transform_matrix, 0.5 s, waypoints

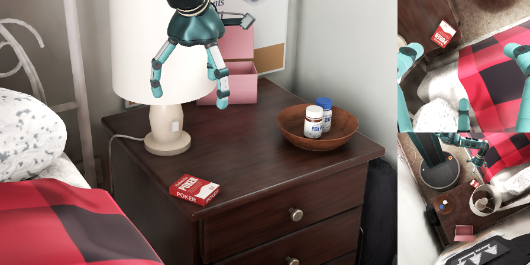R 371 302 804, 0 0 -100, -60 80 0, 125, tips 0 -71 153, 61 35 153, -61 35 153. Camera -506 783 1248, 77 -42 -47, -49 -87 -2
matrix: -0.797 -0.603 -0.004 0.371 -0.603 0.798 -0.001 0.302 0.004 0.001 -1.000 0.804; gripper: 0.125; thumb: 0.000 -0.071 0.153; index: 0.061 0.035 0.153; middle: -0.061 0.035 0.153

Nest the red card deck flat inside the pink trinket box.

matrix: -0.253 -0.967 -0.003 0.409 -0.967 0.253 0.005 0.299 -0.004 0.004 -1.000 0.806; thumb: 0.000 -0.071 0.152; middle: -0.061 0.036 0.153
